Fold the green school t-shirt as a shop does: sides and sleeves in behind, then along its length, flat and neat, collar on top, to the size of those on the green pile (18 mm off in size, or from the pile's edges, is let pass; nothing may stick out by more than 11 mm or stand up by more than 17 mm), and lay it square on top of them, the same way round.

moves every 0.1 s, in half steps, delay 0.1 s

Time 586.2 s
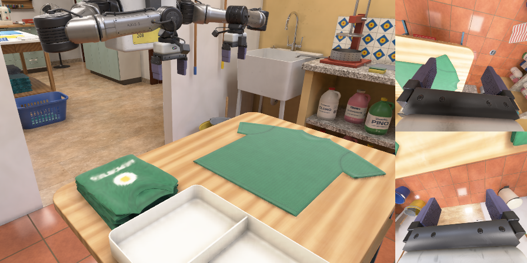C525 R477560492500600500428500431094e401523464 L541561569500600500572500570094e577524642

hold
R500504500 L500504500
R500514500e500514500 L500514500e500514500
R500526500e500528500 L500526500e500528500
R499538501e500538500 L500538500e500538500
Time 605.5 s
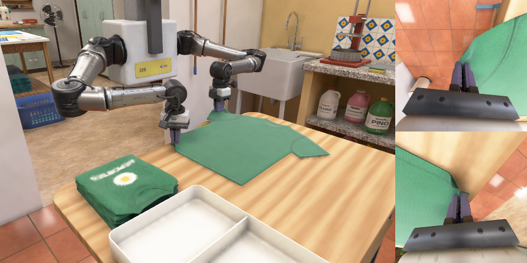C525 R481617484500600500401500511004e400572466 L525616559500600500556500417005e574571624

R477500525 L479500524
R480502520 L483500522
R485502516 L487500518
R489500512 L489502512
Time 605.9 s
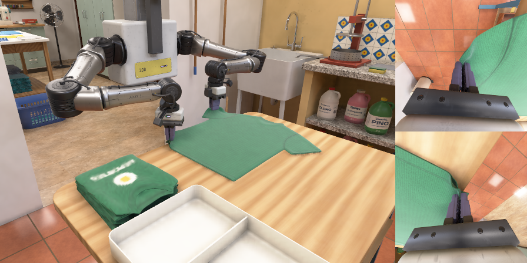C525 R476617489500600500401500511004e397572466 L520616564500600500556501417005e574572625

hold
R499500501
hold
hold
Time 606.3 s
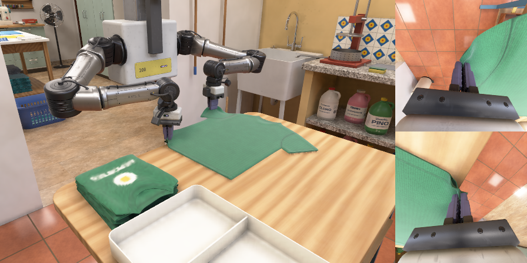C525 R475617490500600500401500511004e396572466 L519616565500600501556501417004e574572625

hold
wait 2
R495498506 L496498504
R489498512 L491498510
R481498518e490490499 L487496515499500499500
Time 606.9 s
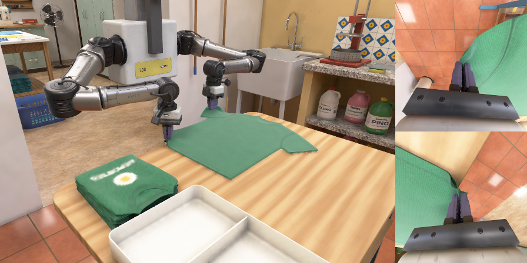C525 R474617491500600500401500511004e396572466 L518615566500600501556501417004e574572625

R478498521e487492499 L485496516
R484496515501502501500 L488492511499498501500
R492496509504504504500 L496490504502498504500
R497494503509510505500 L501484499502498507500
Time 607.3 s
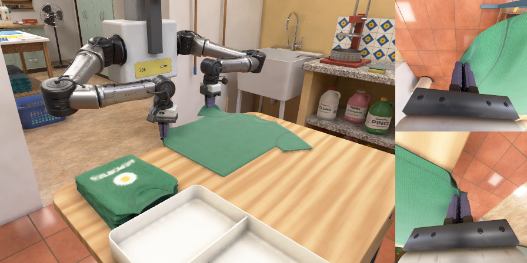C525 R470616495499600502401498514004e394571466 L516614569498600500556501417004e575572626

R501492499510514504500 L505480494500498508500
R503492497510516504500 L508476491500498508500
R503492497512516505500 L511474488503498508500
R504492496512516505500 L515470486503498508500
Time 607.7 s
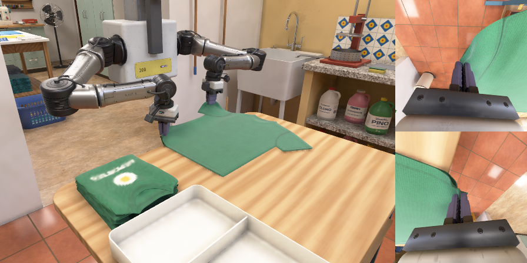C525 R471615494496599510403494524004e394571466 L517609567492600501557505418004e575569627

R504490496511516502500 L516470485502498510500
R504492496511516502500 L515472484502498510500
R504492496512516505500 L515472484502498507500
R504494496512516505500 L516474482502498507500
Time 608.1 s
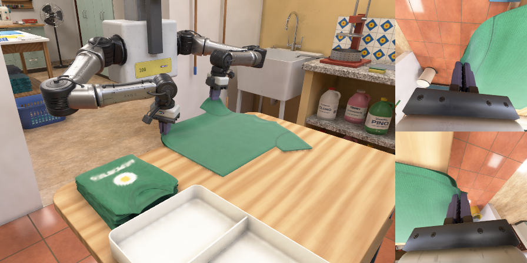C525 R471613493495598519407489535004e394571466 L521603564486599503558510419004e576566628

R505494494510516504500 L517478481503498508500
R505494494509516502500 L517480481503496508500
R505494494509514502500 L519480479502496507500
R505496494507514504500 L520484478502496507500
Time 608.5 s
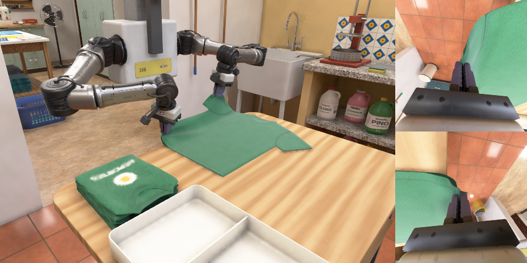C525 R473611492495596527412483544004e394571466 L525598559480598504559515421004e576564627

R507496493507516504500 L523486475502496507500
R507498493507516504500 L524488476503496505500
R507498493507514504500 L524490476503494505500
R507498493506514503500 L523492475503494505500
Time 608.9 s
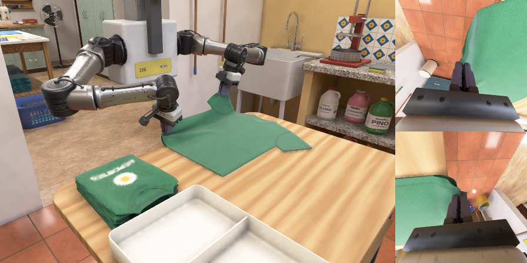C525 R474611491496594533418478553004e395571466 L530595554475597505561520423004e576564625

R507498493506514503500 L523492475503496505500e499490489
R507498493504514504500 L523494475506496505500
R507498493504514504500 L526496475504494504500
R507500493504514504500 L524498473504494504500
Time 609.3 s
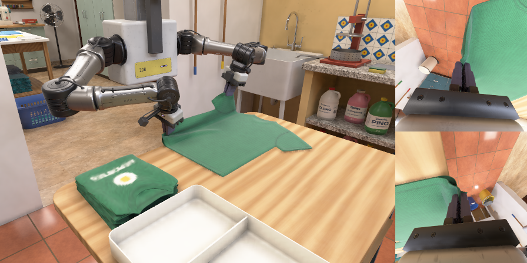C525 R476610489497593537425474560004e396572466 L536594549471595507563525427004e575562622

R507502493504516504500 L523500475504496504500
R507500493503514505500 L523502475504496504500
R507500493503514505500 L526504475504494504500
R507502493503514505500 L524504473504494504500
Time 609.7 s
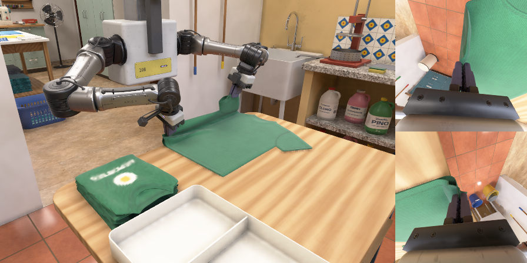C525 R477610487498592540433469568004e397572466 L541594543467594510565530430004e574563617

R507502493503512505500 L523506475506494503500
R507502493505512507500 L523508475506496503500
R507502493503512508500 L524510476506496503500
R507504493502512507500 L523512478507496504500
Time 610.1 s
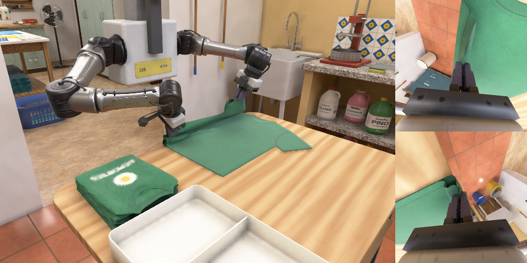C525 R479611486497591542441464573004e398572466 L546596538464592513566535434004e573563612

R507504493502512507500 L521514476507496504500
R505504494502512507500 L521516476506494503500
R505504494502512510500 L520518478507494501500
R505504494502512510500 L520520480507496501500
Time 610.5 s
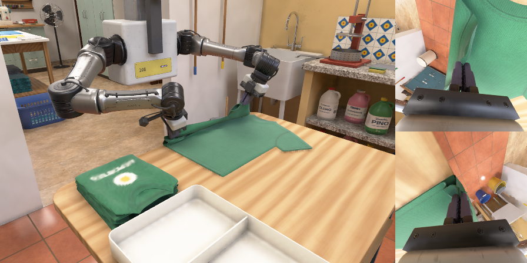C525 R480612485495590544450460577004e400573466 L551599533461591516568540438004e571564606

R507504493502512510500 L519522479507498501500
R505506494502512510500 L519524479507498501500
R505506494502512510500 L517524481510496501500
R504508496503512511500 L515526484510496501500
